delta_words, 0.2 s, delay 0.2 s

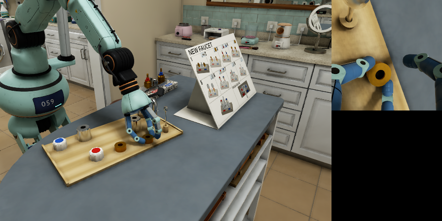R -52 420 659, 37 87 -31, -20 -25 -95, 42, tips 0 -28 148, 30 17 147, -21 14 147. Camera 1292, 0 45 89, 100 0 0

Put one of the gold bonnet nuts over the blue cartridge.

R right 1 up 27 away 4 tipnear 1 ccw 1 tipright 1 close 15t500503499i500500500m505494497
